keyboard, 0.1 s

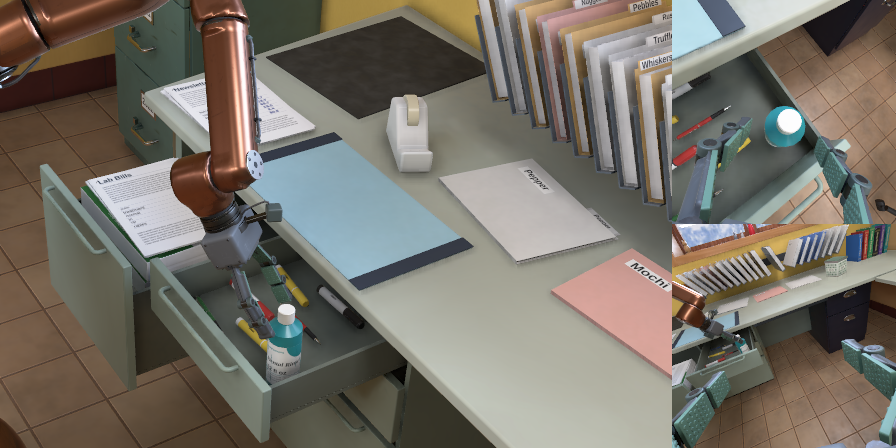R -428 918 933, 87 35 35, 38 -1 -93, 138. L -19 1202 1430, 47 88 -12, -25 0 -97, 86. Camera 1942, 4 58 81, 100 -7 0

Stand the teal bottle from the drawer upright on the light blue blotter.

L> d5 f11 s2
